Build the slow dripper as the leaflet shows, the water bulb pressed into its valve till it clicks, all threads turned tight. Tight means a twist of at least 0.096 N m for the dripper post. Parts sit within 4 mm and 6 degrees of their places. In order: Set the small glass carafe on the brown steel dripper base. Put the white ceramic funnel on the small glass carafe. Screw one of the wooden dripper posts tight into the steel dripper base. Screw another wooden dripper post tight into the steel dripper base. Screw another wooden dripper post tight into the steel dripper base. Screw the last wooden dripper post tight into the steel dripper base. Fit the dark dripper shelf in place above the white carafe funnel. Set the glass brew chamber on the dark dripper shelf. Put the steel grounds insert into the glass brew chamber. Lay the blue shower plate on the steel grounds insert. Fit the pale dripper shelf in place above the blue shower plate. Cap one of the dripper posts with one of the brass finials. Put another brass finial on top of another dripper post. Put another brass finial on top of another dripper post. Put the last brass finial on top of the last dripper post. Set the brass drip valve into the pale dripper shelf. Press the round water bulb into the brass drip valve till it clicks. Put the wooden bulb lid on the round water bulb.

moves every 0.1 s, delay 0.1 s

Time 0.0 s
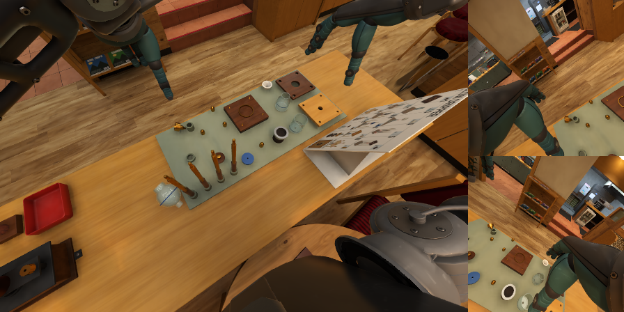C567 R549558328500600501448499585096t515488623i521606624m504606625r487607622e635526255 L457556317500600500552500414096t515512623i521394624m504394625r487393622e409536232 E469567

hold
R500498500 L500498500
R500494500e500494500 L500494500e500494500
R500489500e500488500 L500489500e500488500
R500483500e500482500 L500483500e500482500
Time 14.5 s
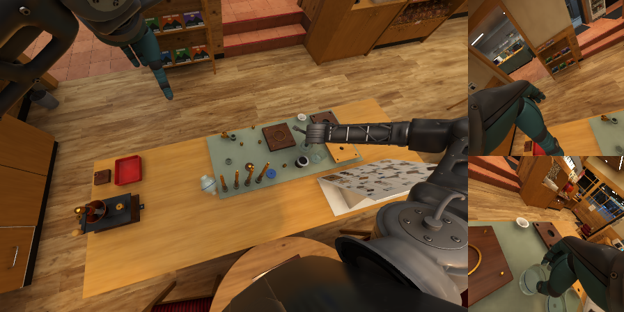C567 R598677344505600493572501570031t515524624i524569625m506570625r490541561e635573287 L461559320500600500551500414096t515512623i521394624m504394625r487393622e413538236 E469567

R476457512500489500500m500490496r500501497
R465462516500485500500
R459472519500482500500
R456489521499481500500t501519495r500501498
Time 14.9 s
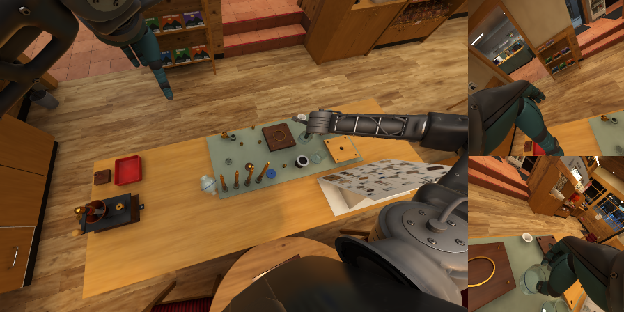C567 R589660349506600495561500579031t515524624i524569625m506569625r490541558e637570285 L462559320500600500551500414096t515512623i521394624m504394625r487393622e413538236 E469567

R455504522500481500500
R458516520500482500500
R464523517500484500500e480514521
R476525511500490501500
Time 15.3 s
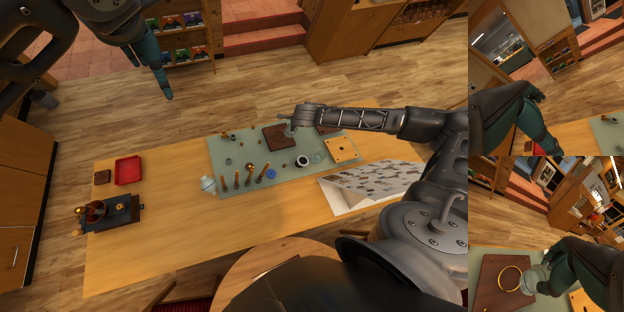C567 R571660358508600496537501593031t515524624i524569625m506569625r490542556e630576294 L462558320500600500551500414096t515512623i521394624m504394625r487393622e413538236 E469567

R488522506501495501500
R497516501
hold
hold
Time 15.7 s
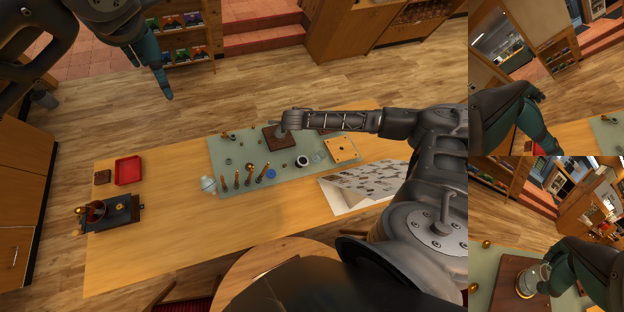C567 R564670361508600497527501596031t515524624i524569625m506569625r490542556e625580299 L462559320500600500551500414096t515512623i521394624m504394625r487393622e413538236 E469567

hold
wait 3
R500501500
R500503499
R500504499
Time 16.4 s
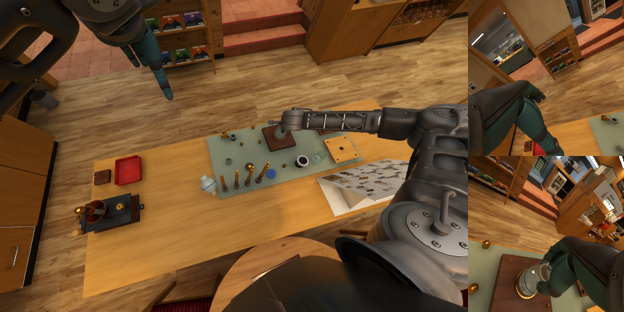C567 R564670361508600497527500596031t515524624i524569625m506569625r490542556e625580299 L462559320500600500551500414096t515512623i521394624m504394625r487393622e413538236 E469567

R501505499501500499500
R501505500
R500505500
R500505500
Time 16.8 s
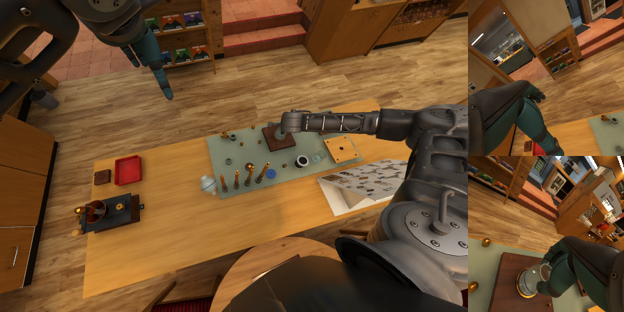C567 R564672361509600498527499596031t515524624i524569625m506569625r490542556e624581299 L462559320500600500551500414096t515512623i521394624m504394625r487393622e413538236 E469567

R500505500
R500504500
hold
R500500500
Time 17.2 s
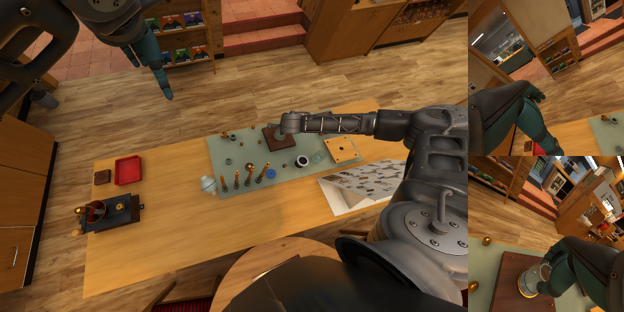C567 R564674361509600498527499596031t515523624i524569625m506569625r490542556e623582299 L462559320500600500551500414096t515512623i521394624m504394625r487393622e413538236 E469567

hold
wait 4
R501500499t501511498i499495499m500494499
Rt500501500i500499500m500499500
Rt500498500i500502500m500502500
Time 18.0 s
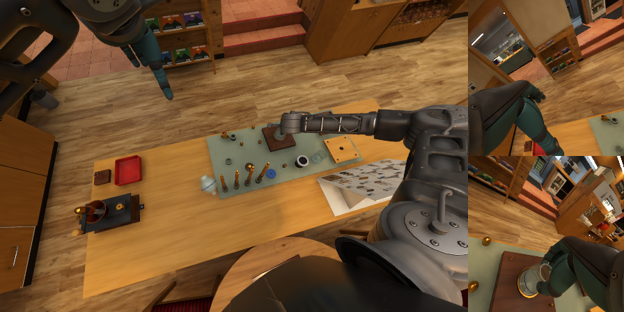C567 R564674361509600498527499596031t515523624i524569625m506570625r490542556e623582299 L462559320500600500551500414096t515512623i521394624m504394625r487393622e413538236 E469567

R500498500t500496500i500504500m500504500
R500488500t500492500i500510500m500510500r500499502
R502478502t500485500i500517500m500516500r500499505
R508477507i500513500r500498507
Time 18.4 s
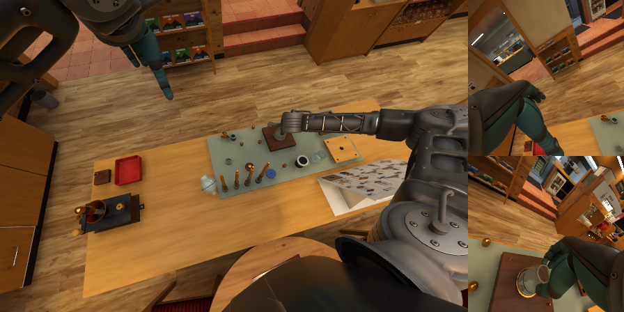C567 R564670361509600498527499596045t515516624i524577626m506577625r490542557e624581299 L462559320500600500551500414096t515512623i521394624m504394625r487393622e413538236 E469567

R515482514t500493500
R526488523t500498500r500499505
R535492530r500500503
R540500534
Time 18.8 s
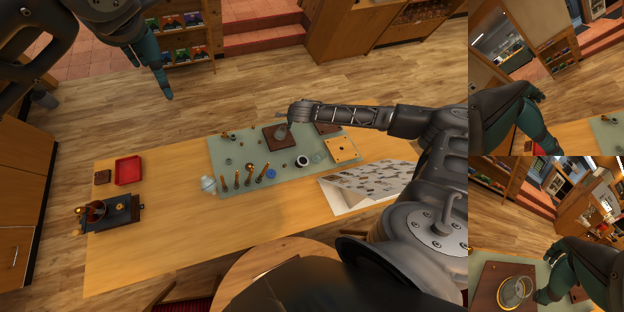C567 R573663368509600498527499596066t515506624i524587626m506587625r490540564e628577296 L462559320500600500551500414096t515512623i521394624m504394625r487393622e413538236 E469567

R540508534499500501500r500500501
R538518532
R535526530
R533532528
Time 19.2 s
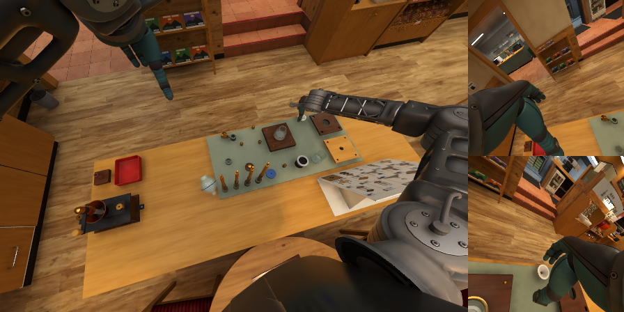C567 R589668382508600497527501596066t515506624i524587625m506587625r490540566e629577295 L462559320500600500551500414096t515512623i521394624m504394625r487393622e413538236 E469567

R530533526
R525528521
R518521515e487509510
R510511508
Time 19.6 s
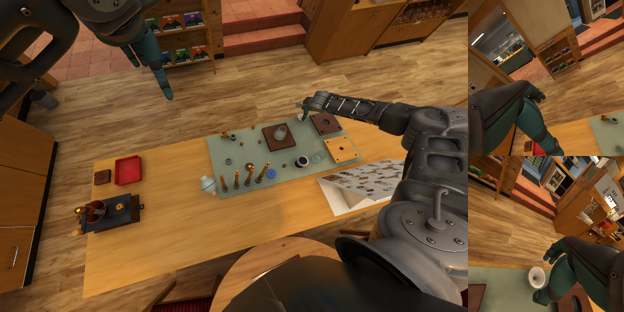C567 R601681392508600497527501596066t515506624i524587625m506587625r490540566e623583299 L462559320500600500551500414096t515512623i521394624m504394625r487393622e413538236 E469567

hold
hold
hold
hold
hold
